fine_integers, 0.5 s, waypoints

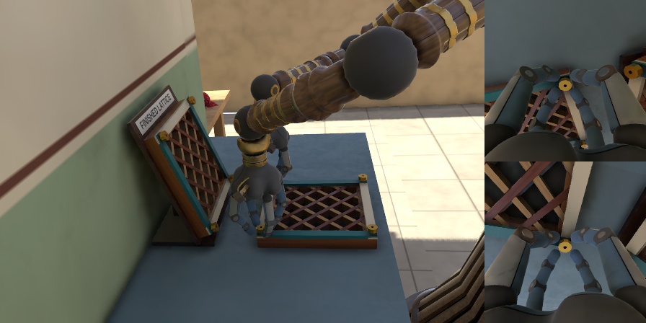R 671 -59 60, 1 -1 -100, 82 -57 1, 36, tips 0 -28 179, 28 0 179, 0 28 179, -28 0 179. L 675 219 62, 0 0 -100, 87 49 0, 36, tips 0 28 179, 27 0 179, 0 -27 179, -28 0 179. Base. Camera 527 1216 713, 16 -89 -42, -99 -14 -9
67091,-5911,5979,27774,14508,22,3567,0,-2755,17898,2791,18,17921,1,2772,17907,-2758,-21,17922,67466,21890,6205,15784,27142,-54,3571,0,2805,17877,2710,21,17903,7,-2726,17858,-2774,-17,17861,0,0,0

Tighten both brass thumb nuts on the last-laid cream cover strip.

67077,-5887,5919,17211,26263,-63,3641,0,-2763,17897,2917,17,17849,-1,2844,17856,-2820,60,17931,67466,21890,6205,1356,31382,-20,3620,0,2817,17855,2662,22,17846,9,-2740,17855,-2748,-18,17847,-45,-29,-3
